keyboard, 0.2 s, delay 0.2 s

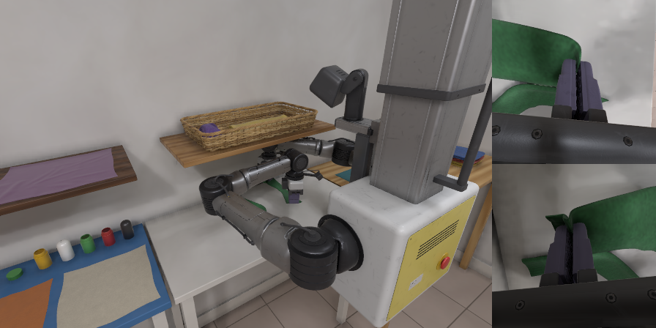R 85 569 1095, 1 100 0, 82 -1 -58, 4. L 167 569 892, 0 100 0, -2 0 -100, 3. Base. Camera 664, -2 41 91, 100 4 0

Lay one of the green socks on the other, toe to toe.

R> a38 s17 e1 z2 L> a39 s19 e1 x2
